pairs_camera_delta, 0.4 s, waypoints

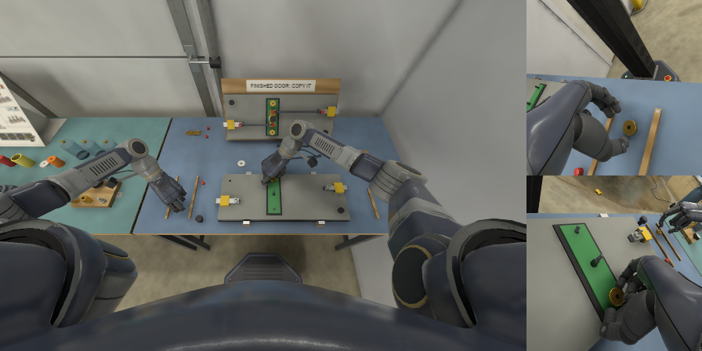R 42 19 737, 0 50 87, -84 47 -27, 18, tips 17 23 107, 17 70 108, 6 43 74, -10 40 66, -22 40 59. L -334 106 683, 0 50 87, -70 -62 35, 37, tips 15 -21 124, 24 -73 125, 7 -73 125, -10 -40 66, -21 -39 60. Base. Head 0 60. Camera 692, 0 -50 -87

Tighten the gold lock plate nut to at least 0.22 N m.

R: position x=-3 y=+2 z=-1 rotation rx=-0.2 ry=-25.9 rz=-45.3 grip=+1 thumb thumb_x=-1 thumb_y=+0 thumb_z=+0 index index_x=+0 index_y=-1 index_z=+0 middle middle_x=+0 middle_y=+0 middle_z=-1 ring ring_x=+0 ring_y=+0 ring_z=+0 little little_x=+0 little_y=+0 little_z=+0 | L: position x=+0 y=+0 z=+0 grip=-1 thumb thumb_x=+0 thumb_y=+0 thumb_z=+0 index index_x=+0 index_y=+0 index_z=+0 middle middle_x=+0 middle_y=+0 middle_z=+1 ring ring_x=+0 ring_y=+0 ring_z=+0 little little_x=+1 little_y=+0 little_z=+0 | base forward=+0 left=+0 turn_left=+0.0 | head pan=+0.1 tilt=-0.1
